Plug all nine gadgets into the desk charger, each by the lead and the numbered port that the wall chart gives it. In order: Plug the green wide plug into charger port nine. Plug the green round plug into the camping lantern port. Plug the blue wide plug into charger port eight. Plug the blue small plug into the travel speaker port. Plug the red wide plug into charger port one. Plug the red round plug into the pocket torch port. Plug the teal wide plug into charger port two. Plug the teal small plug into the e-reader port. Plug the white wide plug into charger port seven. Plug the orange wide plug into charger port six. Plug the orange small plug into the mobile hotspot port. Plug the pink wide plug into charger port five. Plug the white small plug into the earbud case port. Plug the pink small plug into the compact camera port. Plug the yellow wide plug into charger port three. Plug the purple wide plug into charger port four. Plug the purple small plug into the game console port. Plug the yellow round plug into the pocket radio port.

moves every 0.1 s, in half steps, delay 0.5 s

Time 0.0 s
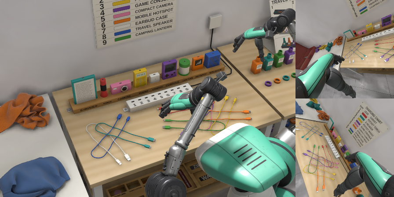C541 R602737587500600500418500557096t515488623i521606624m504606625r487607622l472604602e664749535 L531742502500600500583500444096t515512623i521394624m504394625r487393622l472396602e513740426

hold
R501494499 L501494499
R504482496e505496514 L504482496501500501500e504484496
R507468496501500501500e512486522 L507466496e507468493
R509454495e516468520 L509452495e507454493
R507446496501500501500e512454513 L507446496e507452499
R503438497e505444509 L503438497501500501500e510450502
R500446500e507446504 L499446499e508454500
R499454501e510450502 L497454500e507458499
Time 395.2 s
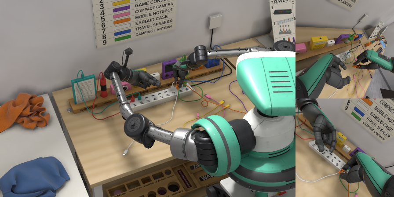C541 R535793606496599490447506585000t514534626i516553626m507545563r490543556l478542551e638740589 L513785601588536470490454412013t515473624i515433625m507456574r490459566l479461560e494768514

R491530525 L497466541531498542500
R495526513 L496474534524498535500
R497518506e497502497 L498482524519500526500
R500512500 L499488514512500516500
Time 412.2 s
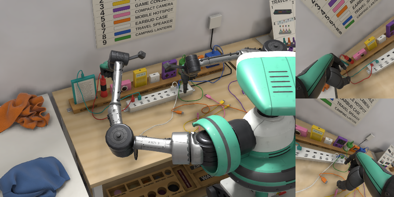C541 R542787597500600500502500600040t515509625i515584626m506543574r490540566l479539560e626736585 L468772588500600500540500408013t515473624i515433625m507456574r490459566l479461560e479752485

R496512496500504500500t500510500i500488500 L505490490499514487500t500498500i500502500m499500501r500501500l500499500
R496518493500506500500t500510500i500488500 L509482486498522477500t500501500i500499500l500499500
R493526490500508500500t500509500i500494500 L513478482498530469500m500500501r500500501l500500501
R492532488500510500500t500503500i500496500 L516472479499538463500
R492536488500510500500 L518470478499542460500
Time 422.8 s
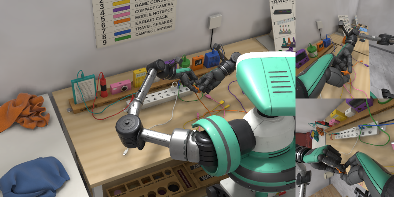C541 R557785588448500414443574535004t514534624i516560626m507545563r489543556l478542551e672777581 L555782588563569464454496412003t515467624i516441625m506457574r490460566l479461560e486761504

Lt501491497i502510496m500500497r500500497l500500497
Lt501490497i502511496l501500497
Lm501500497r500500497
Lm501500497r500500497l501499497
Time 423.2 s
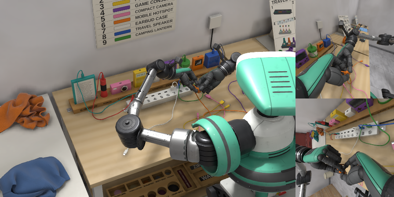C541 R557785588448500414443574535004t514534624i516560626m507545563r489543556l478542551e672777581 L555782588563569464454496412000t515465624i516443626m506457574r490460566l479461560e486761504

Ri502487496 Lm500500497
Rt501509498i501491497m500500502r500499502l501499501 Lm500500497r500500497l500500498
Rt501501499i500499498m500497504r500500504l501497503 Lm500500497r500500497l500500498
R500500500t501495500i500506500m499499509r500498507l501498507
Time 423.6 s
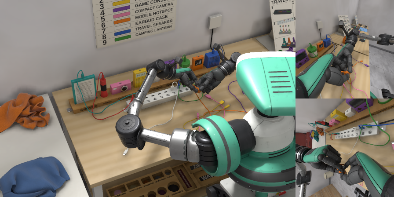C541 R557785588448500414443574535004t514534624i516560626m507545563r489543556l478542551e672777581 L555782588563569464454496412000t515464624i517444625m506457571r490460564l479461557e486761504

Rt501494500i500507500m499500506l500499504 Lm500500497r499499497l500499498
Rt500494500i499507500m500500503l500500502
Rt500497500i499503500m500500502r500500502l500500502
Ri499501500m500500502r500500502 Lm500499498r500499499l500499499
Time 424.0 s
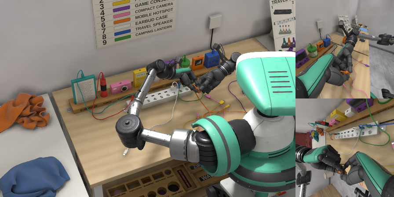C541 R557785588448500414443574535004t514533624i516560626m507545564r490543557l478541552e672777581 L555782588563569464454496412000t515464624i517444625m506456567r491460560l479460555e486761504

Rm500500502r500500502
Rm500500502l501500501
Rr500499501 Lr500498499l500500499
hold
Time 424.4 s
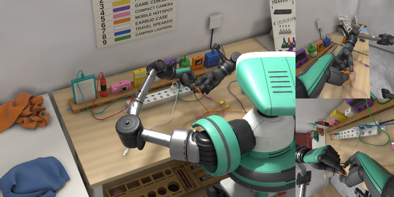C541 R557785588448500414443574535013t515527624i515567625m506543571r490541563l478540557e672777581 L555782587563569464454496412000t515464624i517444625m507456564r490459557l479459552e486762504

Rm500501501
R503502500
R507504502
R517508506
R526512514
R537516525501500499500 L497500503500496503500
R545514537504498499500 L490502507500490508500
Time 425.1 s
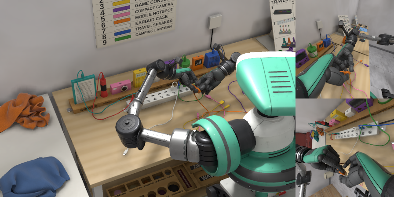C541 R557785588448500414443574535014t515526624i515567625m506543574r490540566l479539559e672777581 L555782587563569464454496412000t515464624i517444625m507455562r490457556l478458551e486762504

R547508541511496498500e517484501 L480506513501482518500e492474491
R538502535521494497500e514476503 L474508519503474527500e489466488
R525494518533492494500 L465510527504466534500e490462490
R510488499544488492500 L459514530503460538500e493462493
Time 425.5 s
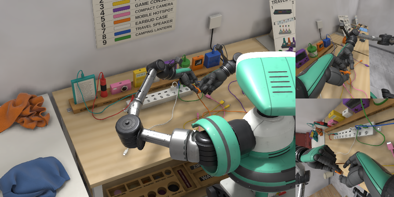C541 R561787590448500414443574535014t515526624i515567625m506544574r490540566l479539559e674777580 L555782588563569464454496411000t515464624i517444625m507455562r490457556l478458551e486761504

R501482486551486491500 L456516532504458543500
R496480481553486489500 L456514535505458544500
R495484477553488489500 L458516537505458544500
R494482476556488489500 L458516537504456543500
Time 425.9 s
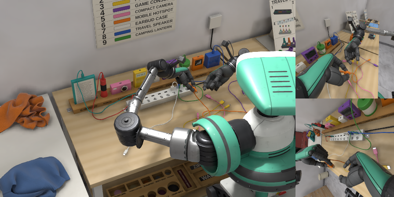C541 R570789597451510414443571541014t515526624i515567625m506544574r490540566l479539559e678775580 L551784591557578473468491406000t515464624i517444625m507455562r490457556l478458551e485757503

R495482474556486489500 L460518537504458543500
R495482474554486488500 L460518540503460541500
R495482474553486489500 L462522547503466535500e528484548
R494484473554486491500 L463524551503474527500e531490548
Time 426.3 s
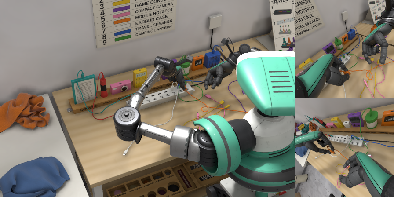C541 R570787595461543419443558558014t515526624i515567625m506544574r490540566l479539559e679769582 L541788599537592490500489401000t515464624i517444625m507455562r490457556l478458551e484750503

R494484473554486491500 L467530553502484517500
R494484473553486489500 L473532550501492510500
R494488473548488490500 L480536540
R494490476543490490500 L488532528
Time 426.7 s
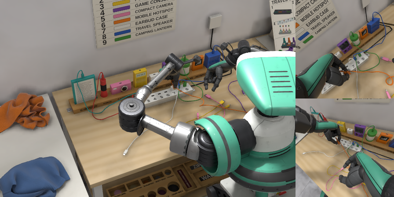C541 R570785590472574439440537571014t515526624i515567625m506544574r490540566l479539559e679763583 L532792607512599499530495405000t515464624i517445625m507455562r490457556l478458551e487746509

R496492481533492494500 L494528514
R499494487521494497500 L498518504500500500500
R500496494511496498500 L500510500
L501504499
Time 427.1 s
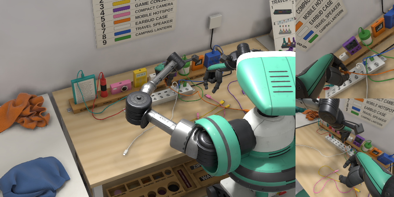C541 R569783586482593468434513574014t515526624i515567625m506544574r490540566l479539559e677758585 L525798618501600501540500408000t515464624i517445625m507455562r490457556l478458551e493746518

hold
hold
L501504501501490501500
L506510503503484500500
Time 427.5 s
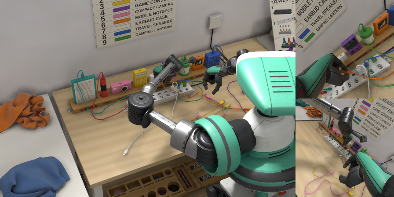C541 R568782584487598487431500572014t515526624i515567625m506544574r490540566l479539559e674756587 L524803621501600500540500408000t515464624i517445625m507455562r490457556l478458551e495748520

L506514503503486500500
L504514502
L501512501
L500508500
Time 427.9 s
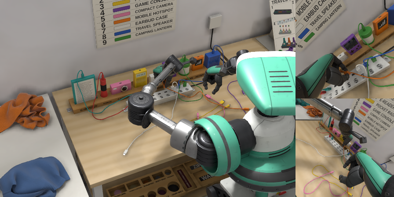C541 R569782584488599488431500572014t515526624i515567625m506544574r490540566l479539559e674756587 L524803621501600501540500408000t515464624i517445625m507455562r490457556l478458551e495749520

hold
hold
hold
hold
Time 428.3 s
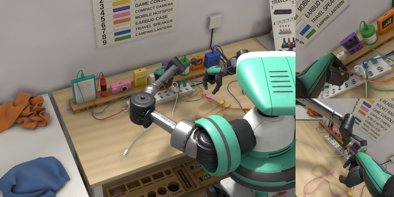C541 R569782584488598488431500572014t515526624i515567625m506544574r490540566l479539559e674756587 L525806621500600502547502412000t515464624i517445625m507455562r490457556l478458551e496750521

hold
L501502499499498499500t501488496i501513495
L501504499499496499500i502513495
L501506499500494500500t502487496
L500506500
L500508500500496500500
L500510500
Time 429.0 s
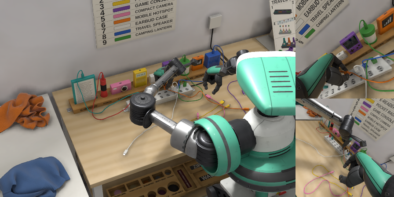C541 R569782584488598488431500572014t515526624i515567625m506544574r490540566l479539559e674756587 L525807621500600502547502412000t515464624i517445625m507455562r490457556l478458551e496750522

L500512500500498500500e501498501
L501512499
L501510499500498500500
hold
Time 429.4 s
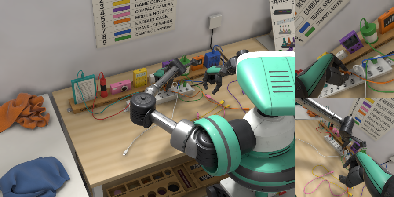C541 R569782584488598488431500572014t515526624i515567625m506544574r490540566l479539559e674756587 L525808621501600502550501413000t514463624i517445625m507455562r490457556l478458551e497751522

hold
hold
L499510499499498499500t503481492i503520491m500500501l501500501
L499512499500494497500t504475489i504526487
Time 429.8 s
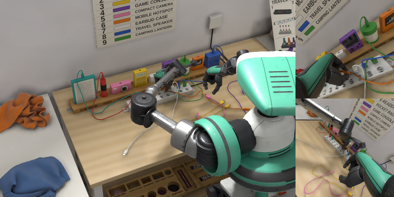C541 R569782584488598488431500572014t515526624i515567625m506544574r490540566l479539559e674756587 L525810621501600502551501414000t514463624i517445625m507455562r490457556l478458551e497751523

L499514499t504474489
L500516497i505527487
L500520497t505475489
L500522497
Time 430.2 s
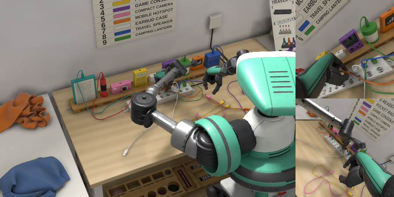C541 R569782583488598488431500572014t515526624i515567625m506544574r490540566l479539559e674756587 L525810621501600502552502415000t514463624i517445625m507455562r490457556l478458551e497751523

L499526499
L499528499
hold
hold
